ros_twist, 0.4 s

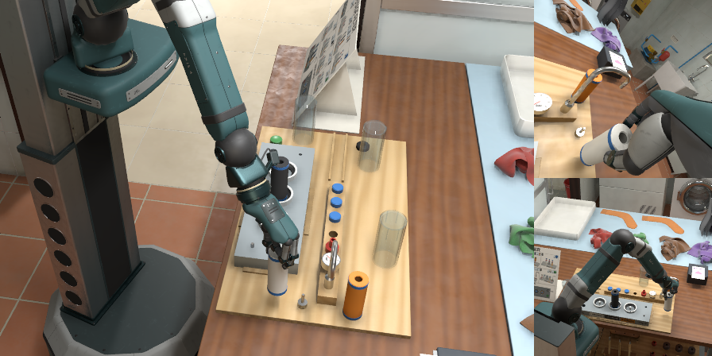R 609 -237 158, 0 0 -100, 91 -42 1, 19, tips 15 21 124, 15 67 125, 7 44 67. Base. Camera 923 -1009 1096, -31 68 -66, 90 43 3

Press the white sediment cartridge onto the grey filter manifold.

twist: {linear: {x: 0.042, y: 0.157, z: 0.117}, angular: {x: 0.01, y: -0.01, z: 0.28}}
gripper: {position: 0.004}
thumb: {thumb_x: 0.000, thumb_y: 0.000, thumb_z: 0.000}
index: {index_x: 0.000, index_y: 0.000, index_z: 0.000}
middle: {middle_x: 0.000, middle_y: 0.000, middle_z: -0.009}
cmd_vel: {linear: {x: 0.000, y: 0.000}, angular: {z: 0.000}}
